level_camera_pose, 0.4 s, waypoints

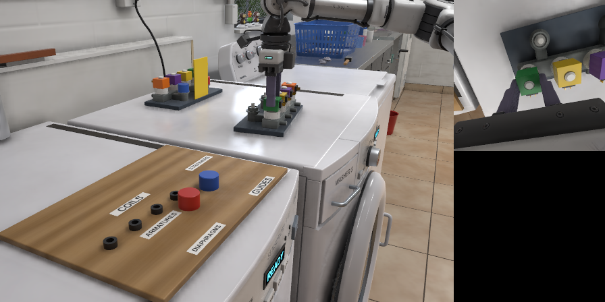R 112 236 949, 1 100 0, 34 0 94, 35. Base. Camera 317, 0 36 93, 100 0 0
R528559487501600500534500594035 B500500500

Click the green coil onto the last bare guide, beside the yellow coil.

R528560487501600500534500594023
